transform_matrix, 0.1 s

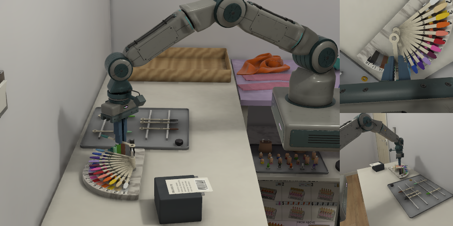R 660 268 106, 0 -1 -100, 58 81 -1, 7. Base. Camera 434 1792 806, 5 -93 -37, -100 -5 0
matrix: -0.811 0.585 0.001 0.660 0.585 0.811 -0.008 0.268 -0.006 -0.006 -1.000 0.106; gripper: 0.007
base: 0.000 0.000 0.000

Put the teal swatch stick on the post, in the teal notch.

matrix: -0.836 0.549 0.002 0.661 0.549 0.836 -0.008 0.274 -0.006 -0.006 -1.000 0.105; gripper: 0.000
